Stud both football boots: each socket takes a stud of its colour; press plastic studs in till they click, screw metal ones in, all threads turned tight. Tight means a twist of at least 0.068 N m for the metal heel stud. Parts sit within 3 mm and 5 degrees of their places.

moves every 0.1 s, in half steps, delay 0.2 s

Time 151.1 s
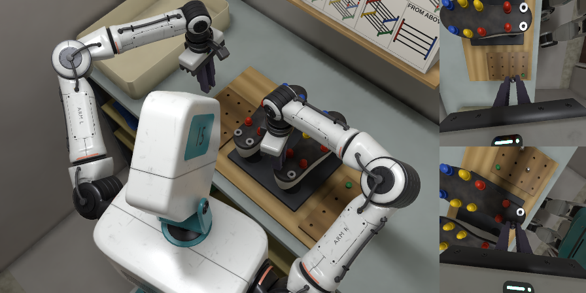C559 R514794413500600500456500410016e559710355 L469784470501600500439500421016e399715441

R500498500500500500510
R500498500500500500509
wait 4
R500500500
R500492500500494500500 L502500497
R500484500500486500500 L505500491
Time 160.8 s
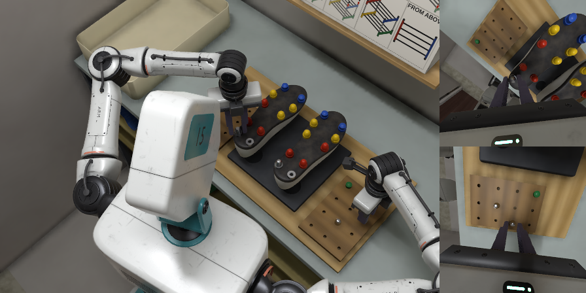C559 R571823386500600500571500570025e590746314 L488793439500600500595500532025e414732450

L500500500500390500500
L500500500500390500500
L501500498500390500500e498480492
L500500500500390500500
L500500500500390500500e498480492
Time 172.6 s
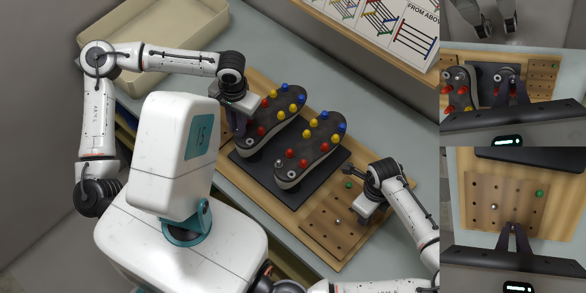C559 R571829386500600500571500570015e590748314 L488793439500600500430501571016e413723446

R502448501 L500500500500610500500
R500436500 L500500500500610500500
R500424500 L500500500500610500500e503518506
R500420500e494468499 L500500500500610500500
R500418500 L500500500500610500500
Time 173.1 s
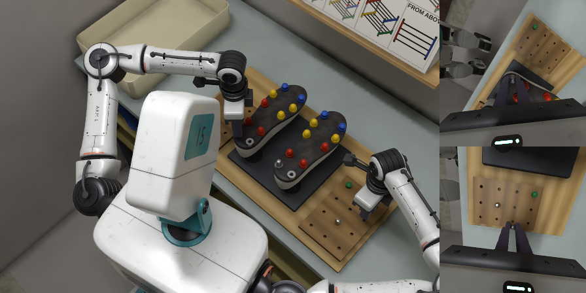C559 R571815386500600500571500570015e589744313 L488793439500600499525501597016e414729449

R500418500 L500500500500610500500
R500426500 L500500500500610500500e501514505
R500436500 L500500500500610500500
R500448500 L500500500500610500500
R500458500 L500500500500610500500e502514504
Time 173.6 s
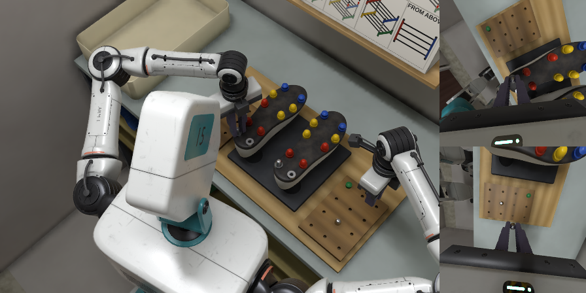C559 R571794386500600500571500570015e588736314 L488793439500600500596500528016e415734450

R500468500 L500500500500610500500
R500478500 L500500500500610500500
R500488500 L500500500500610500500e501512503
R500492500 L500500500500608500500
L500500500500594500500
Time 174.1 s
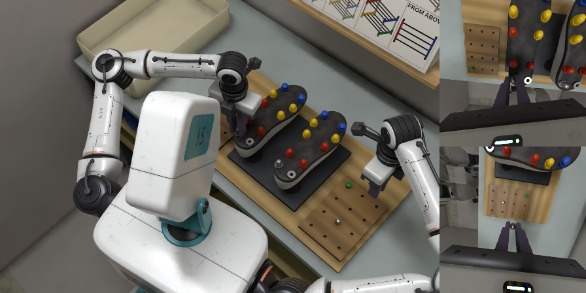C559 R571784386500600500571500570015e587734315 L488794439500600500574500432016e415738452

L500500500500572500510
L500500500500540500508
L500500500500514500500
hold
hold
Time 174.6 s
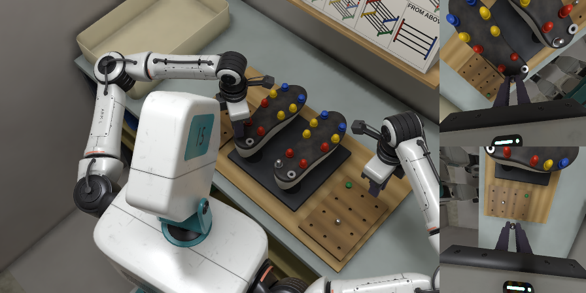C559 R571784386500600500571500570015e587734315 L488794439500600500518500402016e416741452

hold
R500500500500494500500 L500500500500496500500
R500500500500472500500 L500500500500472500500e497490498
R500500500500444500500e500498500 L500500500500442500500
R500500500501416498500 L500500500500414500500
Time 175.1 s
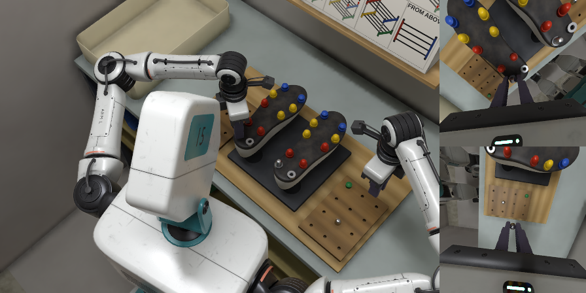C559 R571784386500600500568500573015e587734315 L488794439500600500521500402024e416740452

R500500500501400498500 L500500500500398500500
R500500500500392500500 L498500499500392500500e498486496
R500500500500390500500e501506503 L500500500500390500500
R500500500500390500500 L500500500500388500500
R500500500500390500500 L500500500500388500500e499482495
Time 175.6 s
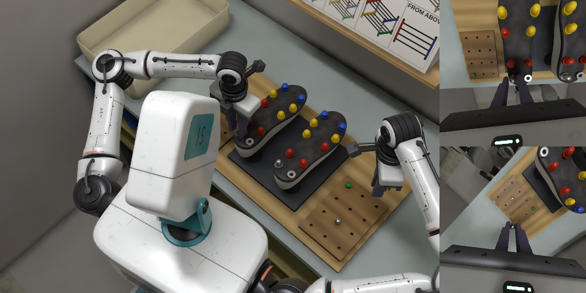C559 R571784386500600500489500599015e587735315 L488794439500600500588500453024e415736451

R500500500500392500500 L500500500500388500500
R500500500500394500500e501504503 L500500500500390500500e499480495
R500500500500408500500 L500500500500390500500
R500500500500428500500 L500500500500388500500
R500500500500458500500 L500500500500388500500e497480494
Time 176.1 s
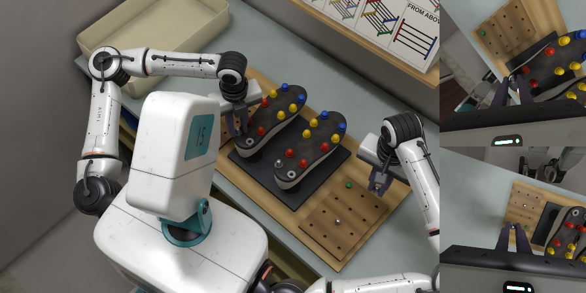C559 R571784386500600500411500545015e588737316 L488794439500600500585500552024e414732450

L500500500500390500500
R500500500500498500500 L500498500500390500500e498478492
L500500500500388500500
L500500500500388500500e499478490
L500500500500390500500
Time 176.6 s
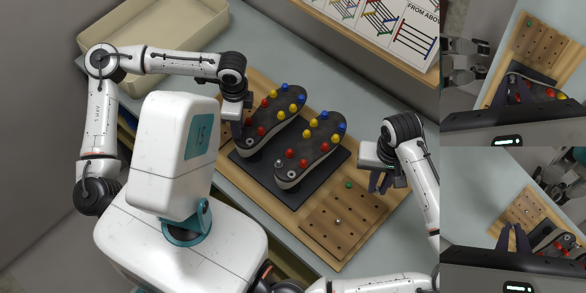C559 R571784386500600500402500520015e588738316 L488794439500600500498500600024e414727448

L501500498500390500500
L500500500500388500500e498476487
L500500500500388500500
L500498500500390500500
L500500500500390500500e499474486
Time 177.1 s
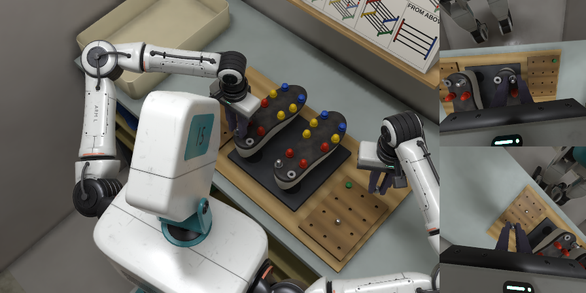C559 R571784386500600500402500520015e588738317 L488794439500600500412500548024e414721445

L500500500501392498500
L500500500501406498500
L500500500498426499500e503480488
L500500500500458500500
L500500500500486500500
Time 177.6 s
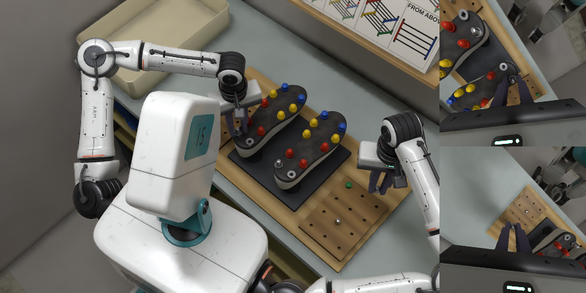C559 R571784386500600500402500520015e588738317 L488794439500600500410500457024e414714441

L500500500
L500500500500502500476
hold
hold
hold
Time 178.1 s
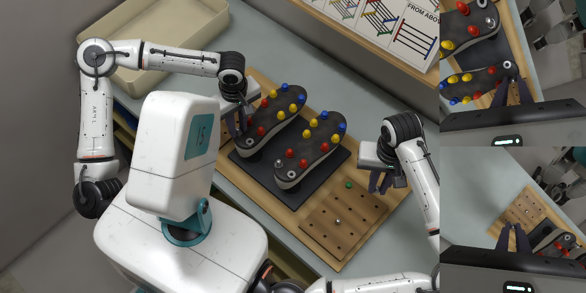C559 R571784386500600500402500520015e588738316 L488794439500600500416500446022e414714441

hold
hold
L500500500500526500500
L500500500500556500500
L500500500500580500500
L500500500500596500500e499522513
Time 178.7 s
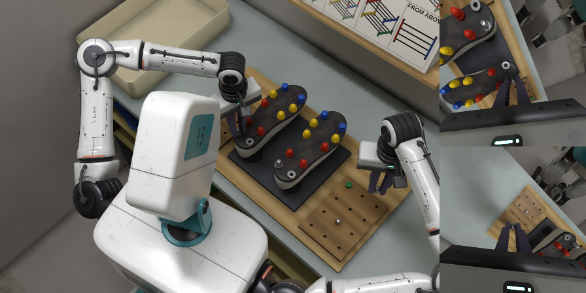C559 R571784386500600500402500520015e588738316 L488794439500600500406500465016e414715442

L500500500500602500500
L500500500500602500500
L500500500500604500500e500520512
L500500500500604500500
L500500500500604500500
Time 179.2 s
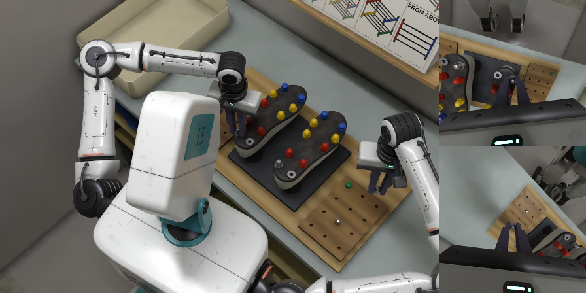C559 R571784386500600500402500520015e588738316 L488794439500600500416500554016e413722446

L500500500500604500500e502520508
L500500500500604500500
L500500500500604500500
L498500499500604500500e503516506
L500500500500604500500
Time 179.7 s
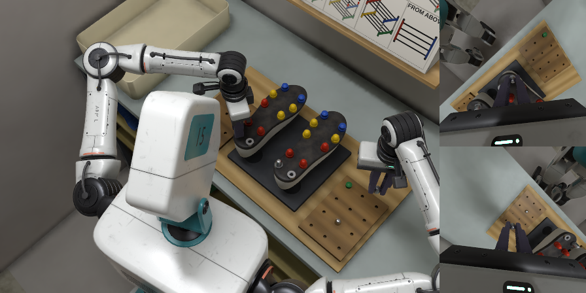C559 R571784386500600500402500520015e588738316 L488794439500600500497500600016e414728448

L500500500500606500500
L500500500500606500500e501516505
L500500500500606500500
L501500498499606502500
L500500500500606500500e504514505
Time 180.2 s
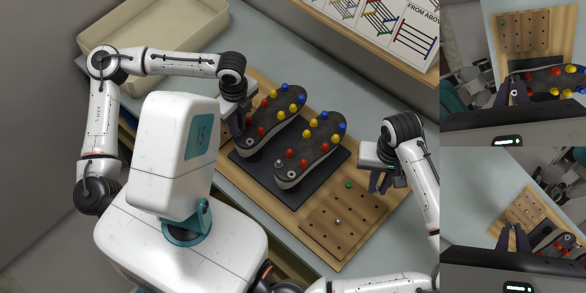C559 R571784386500600500402500520015e588738316 L488794439500600500581500559016e414732450

L500500500500606500500
L500498500500604500500
L500498500500606500500e503510502
L500498500500606500500
L500498500500604500500
